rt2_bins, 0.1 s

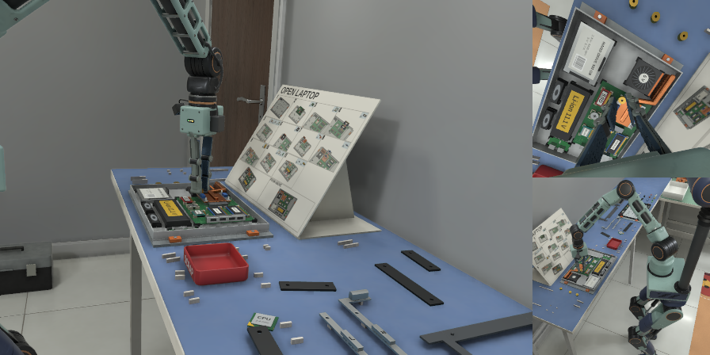R 518 -72 44, 1 0 -100, 90 43 1, 21. Base. Camera -89 -987 329, 65 73 -23, 76 -65 7

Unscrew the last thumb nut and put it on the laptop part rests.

0 128 127 128 128 128 83 217 128 128 128
